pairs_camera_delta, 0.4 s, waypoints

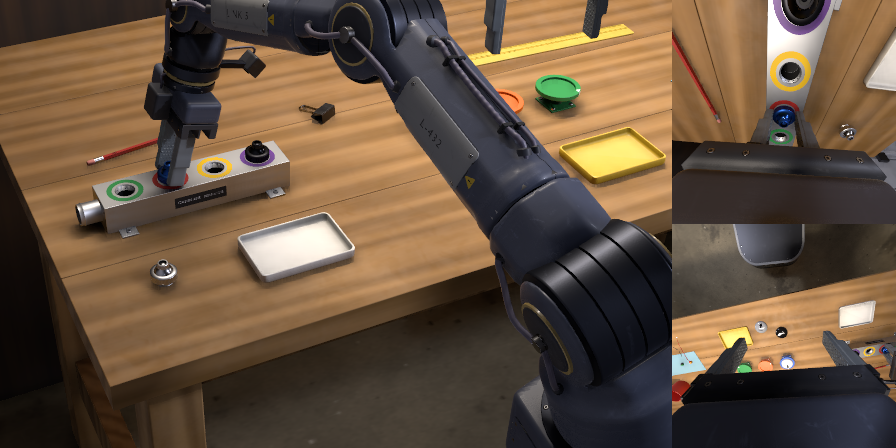R 228 -210 1231, -2 79 61, -94 19 -27, 110. L -209 -71 1418, -25 83 50, 47 55 -69, 31. Camera 876, 2 -79 -61

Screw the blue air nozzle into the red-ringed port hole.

R: position x=+0 y=+0 z=+0 rotation rx=+0.0 ry=+0.0 rz=+0.1 | L: position x=+0 y=+1 z=-1 rotation rx=-0.6 ry=+27.1 rz=+21.1 grip=-8
